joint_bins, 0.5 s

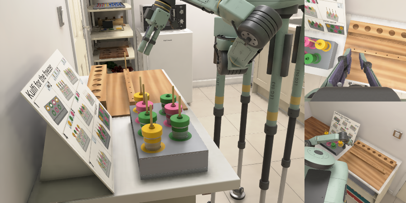R joints -51 116 45 124 69 95 116, 569 -156 1089, 46 -18 -87, -38 -92 -1, 22. Torso joints 576. Base. Camera 1230 656 1296, -60 -71 -37, -75 66 -4

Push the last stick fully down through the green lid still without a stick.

208 132 144 124 145 142 87 47 128 128 128 128
